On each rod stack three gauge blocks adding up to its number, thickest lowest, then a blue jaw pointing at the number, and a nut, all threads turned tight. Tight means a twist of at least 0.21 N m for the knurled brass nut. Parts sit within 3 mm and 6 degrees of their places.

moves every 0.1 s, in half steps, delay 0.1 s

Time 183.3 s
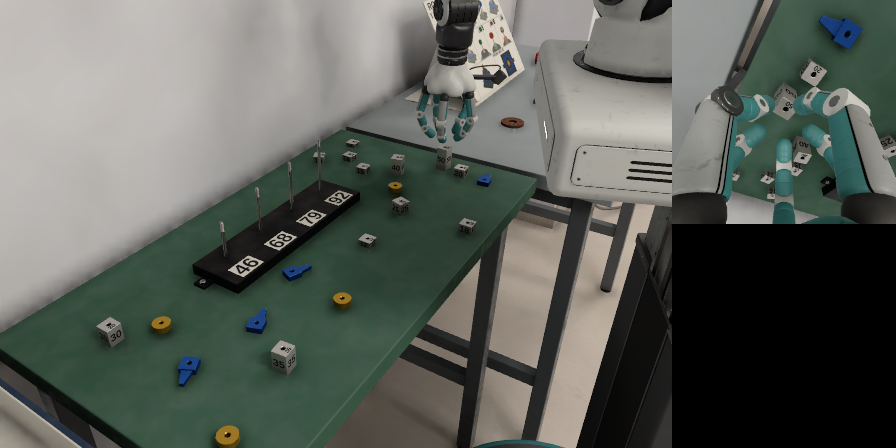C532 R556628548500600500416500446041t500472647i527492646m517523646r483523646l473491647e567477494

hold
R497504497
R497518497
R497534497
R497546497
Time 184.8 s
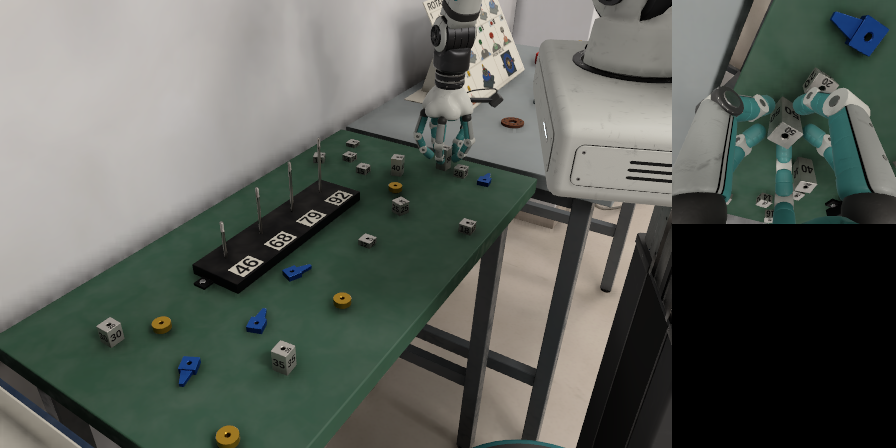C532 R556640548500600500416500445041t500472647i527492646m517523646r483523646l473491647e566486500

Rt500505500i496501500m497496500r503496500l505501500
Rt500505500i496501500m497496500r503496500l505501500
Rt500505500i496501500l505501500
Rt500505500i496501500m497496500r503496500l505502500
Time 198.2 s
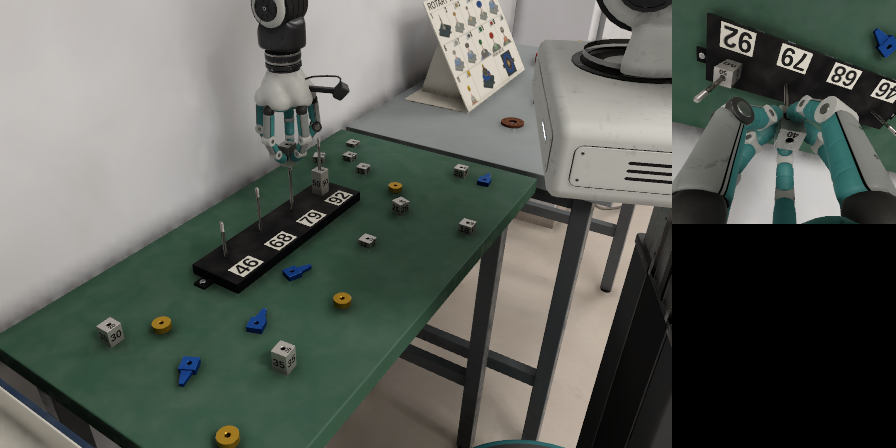C532 R477613496500600500405500467021t500484646i518494646m513517647r491515647l486495645e529471460

Rt501510495i480509487m484481486r514481486l511512492
Rt501510495
R497504499t501510495m484481485r514482486
R497518499t501510495
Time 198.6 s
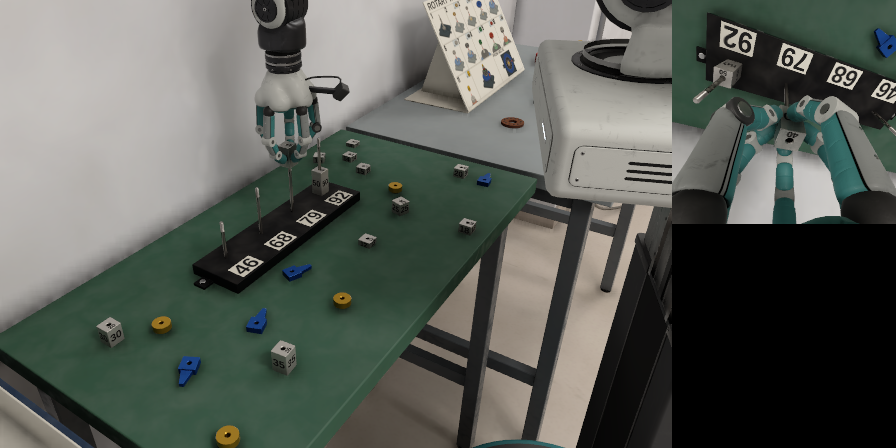C532 R477613496500600500405500467021t500484646i518495646m513517647r490515647l485495645e529471460

R497534499t501509495l510513492
R497550499t502509495
R497562497t502509495
R495568498t502509495
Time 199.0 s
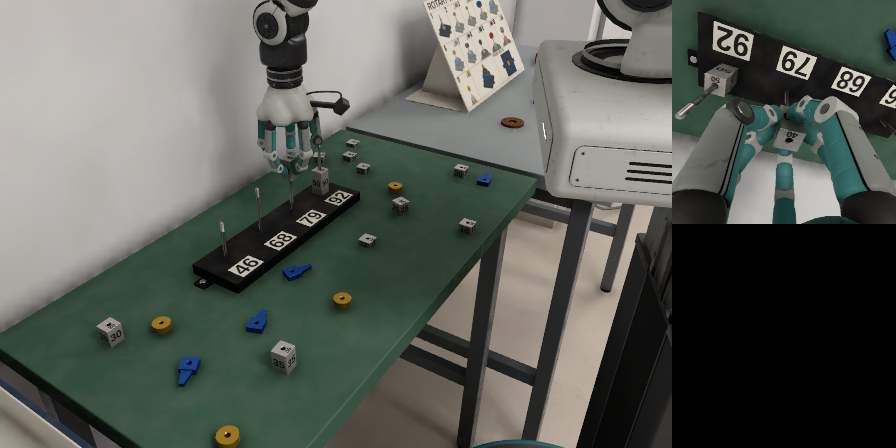C532 R477621496500600500405500467021t500484646i518495646m513517646r490515647l485495645e526475462

R495566498t502509495
R497560497t502510495
R497550499t502510494
R497534499t502510494l510513492
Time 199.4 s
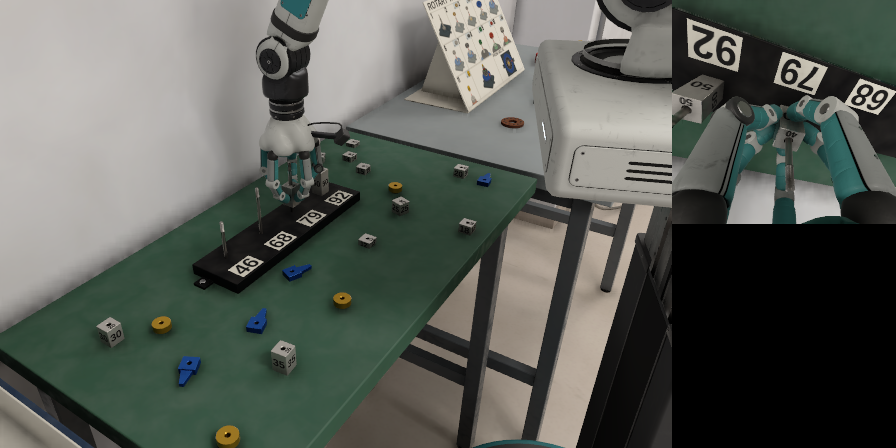C532 R477635496500600500405500467021t500484646i517494646m513517646r490515647l485495646e521485465

R495520498t502509494
Rt502509495
Rt502509495i481510487l509513492
Rt502509496
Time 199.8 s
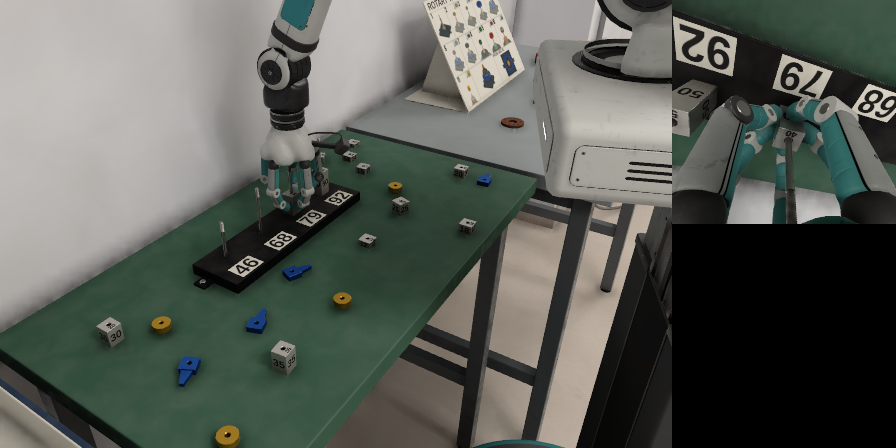C532 R477638496500600500405500467021t500483646i518494646m513517646r490515646l485495646e519488466

Rt502509495
R497506499t501507497i485508491m488485490r511486491l507510495
Rt500502498i495503497m496495497r504495497l503504498
Rt500499500i501500500m500501500r500501500l499500500
hold
Rt500499500m500501500r499501500
R497504497500498500500i500500499l499501500
R497500497t500497500i502500500m501502500r498502500l497500500
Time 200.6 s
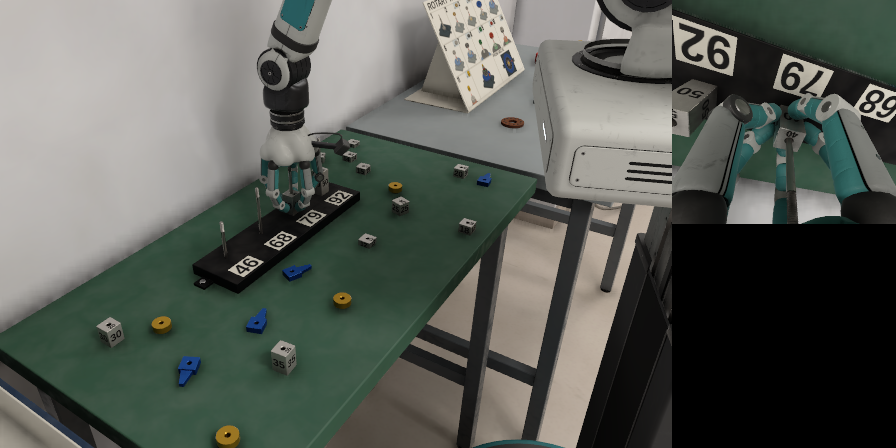C532 R477638496500600500405500467025t500482646i520493646m514518647r489516647l484494646e519488466

R499482496t500492500i507498500m504505500r495506500l491498500
R499460498t500489500i509498500m505507500r495507500l487497500
R497432499t500493500i507498500m503505500l491498501
R497414497i503499501m501502500
